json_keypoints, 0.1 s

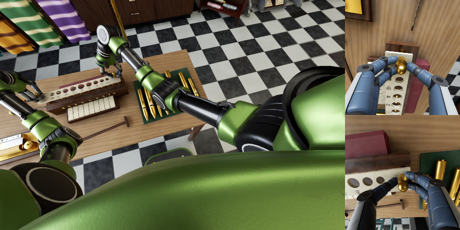R 645 164 143, 0 0 -100, 4 -100 0, 13, tips 0 -16 144, 12 13 145, -12 14 145. L 621 559 143, 0 -1 -100, 100 8 0, 12, tips 0 15 143, 12 -18 145, -12 -10 145. Base. Head -16 68. Camera 91 -13 751, 35 -10 -93, -28 -96 0
{"right": {"points": [645.0, 164.1, 262.9, 643.9, 180.7, 143.0, 645.2, 148.1, 142.9], "thumb": [0.0, -16.4, 143.7], "index": [11.5, 12.7, 144.9], "middle": [-11.5, 14.1, 145.0]}, "left": {"points": [621.7, 559.5, 263.1, 637.0, 560.1, 143.0, 605.3, 557.4, 143.2], "thumb": [0.0, 15.2, 142.8], "index": [11.5, -17.6, 145.3], "middle": [-11.5, -9.8, 145.2]}, "base": [0.0, 0.0, 0.000], "head": [-0.279, 1.190]}

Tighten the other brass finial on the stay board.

{"right": {"points": [644.6, 163.6, 265.0, 643.9, 173.7, 145.0, 644.5, 153.8, 145.0], "thumb": [0.0, 7.7, 131.7], "index": [11.5, -3.7, 137.2], "middle": [-11.5, -7.8, 134.0]}, "left": {"points": [621.3, 560.9, 264.7, 631.1, 559.8, 144.7, 611.1, 561.2, 144.7], "thumb": [0.0, -7.2, 131.0], "index": [11.5, 3.4, 136.8], "middle": [-11.5, 9.1, 135.2]}, "base": [0.0, 0.1, 0.000]}
